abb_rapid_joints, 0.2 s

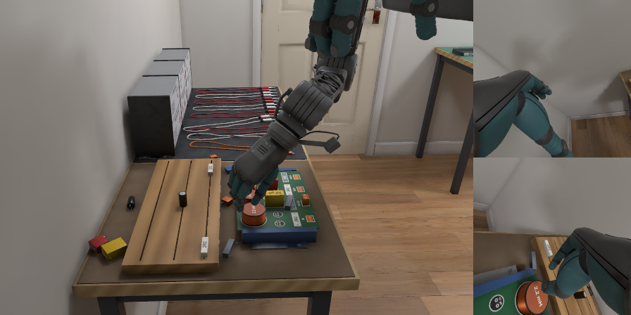R joints -6 14 -41 112 -26 -68 27, 408 -73 85, 12 -24 -96, 96 27 6, 12, tips 15 27 124, 15 65 126, 7 43 74, -10 40 66. L joints 49 60 -30 135 58 -100 53, 449 242 459, 0 0 -100, -100 0 0, 96, tips 15 12 123, 21 -106 124, 4 -106 125, -13 -107 122. Torso joints 483. Base. Camera 702 497 514, -38 -81 -45, -90 43 -1
T_ROB_R: MoveAbsJ [-6.4,13.7,-40.7,111.6,-25.6,-68.4,26.9], vmax, fine, tool0;
T_ROB_R: g_MoveTo 12.0;
T_ROB_R: Set_thumb [15.1,27.4,124.4];
T_ROB_R: Set_index [15.4,65.5,125.5];
T_ROB_R: Set_middle [6.6,43.4,74.4];
T_ROB_R: Set_ring [-9.9,40.2,66.3];
T_ROB_L: MoveAbsJ [48.8,60.0,-29.6,135.4,58.4,-100.3,53.4], vmax, fine, tool0;
T_ROB_L: g_MoveTo 96.0;
T_ROB_L: Set_thumb [15.1,12.0,123.1];
T_ROB_L: Set_index [21.1,-105.7,124.2];
T_ROB_L: Set_middle [4.0,-106.2,125.3];
T_ROB_L: Set_ring [-12.5,-106.9,121.5];
Set_torso [483.1];
Set_base [0.0,0.0,0.0];

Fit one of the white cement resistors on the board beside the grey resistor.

T_ROB_R: MoveAbsJ [-2.1,11.9,-40.1,108.0,-23.7,-71.0,35.3], vmax, fine, tool0;
T_ROB_R: g_MoveTo 12.1;
T_ROB_R: Set_thumb [15.0,27.3,124.4];
T_ROB_R: Set_index [15.2,65.5,125.5];
T_ROB_R: Set_middle [6.5,43.5,73.9];
T_ROB_R: Set_ring [-9.9,40.3,65.8];
T_ROB_L: MoveAbsJ [48.9,59.9,-29.6,135.3,58.4,-100.4,53.4], vmax, fine, tool0;
Set_base [0.1,0.1,0.0];
